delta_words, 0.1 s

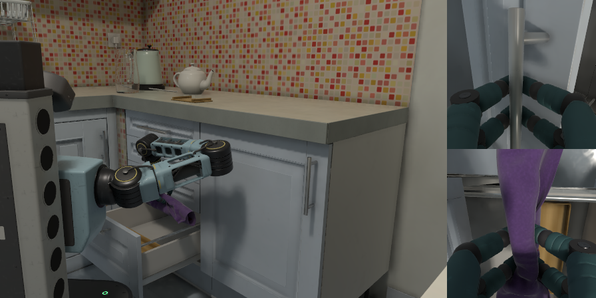R -221 498 1340, 18 97 18, -68 26 -69, 0, tips 19 -5 130, 19 11 129, -19 11 130, -19 -5 129. L -504 611 1354, 48 72 50, 50 -69 52, 0, tips 18 1 127, 19 -8 131, -19 -9 131, -19 0 127. Base. Camera 784, 0 22 98, 100 -1 0

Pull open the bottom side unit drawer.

R left 29 down 8 away 25 tipleft 1t500508496i500489495m500487495r500511495 L right 1 up 4 near 4 tipaway 0t500482488i500539469m500540468r500470474 B500500500
